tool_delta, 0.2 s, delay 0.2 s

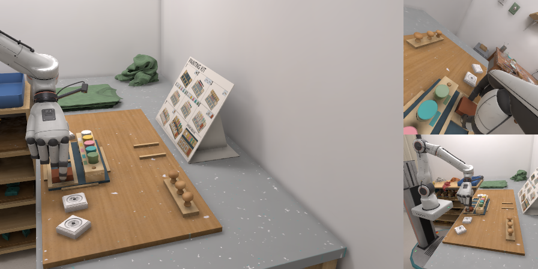R -381 560 1001, 0 100 0, 36 0 -93, 24, tips 21 36 176, 22 98 178, 9 64 89, -14 60 80, -31 60 73. Base. Camera 1416, 2 40 92, 100 -4 0

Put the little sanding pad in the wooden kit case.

R500500498500500500485t500508499i501491499m500500500r500500500l501500500 B500500500
